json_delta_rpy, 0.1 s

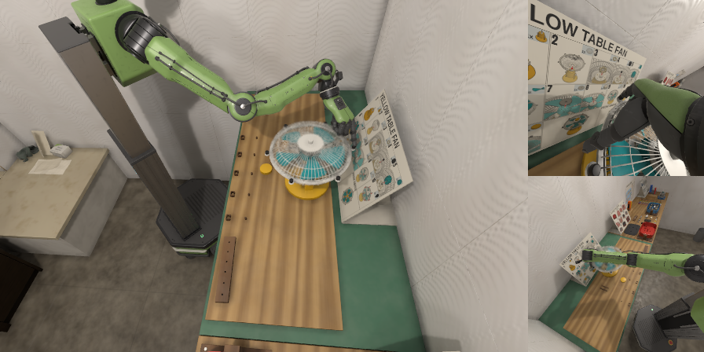R 451 -637 201, -12 -7 -99, -9 -99 8, 74, tips 41 -8 122, 16 118 118, 6 44 74, -10 40 66. Base. Camera -168 -1028 887, 35 50 -79, 76 -64 -7

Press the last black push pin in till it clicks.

{"arm": {"position": {"x": -0.8, "y": 0.7, "z": -0.2}, "rotation": {"roll": 0.0, "pitch": 0.0, "yaw": -0.2}, "grip": 0.63}}
